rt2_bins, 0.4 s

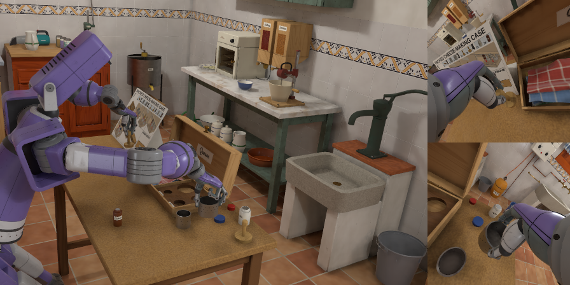R 578 -261 120, 0 0 -100, 99 -16 0, 66, tips 15 6 125, 24 87 125, 6 87 125, -10 43 56. L 513 398 167, 0 1 -100, -91 -41 0, 13, tips 16 -32 124, 22 -60 125, 4 -58 125, -13 -54 122. Base. Camera -147 -1449 877, 49 80 -35, 87 -49 8

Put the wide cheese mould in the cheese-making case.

0 140 186 131 129 128 160 118 128 128 128 128 128 128 128 128 128 128 128 128 128 128 128 128 128 128 254 128 128 128 128 128 128 128 128 128 128 128 128 128 128 128
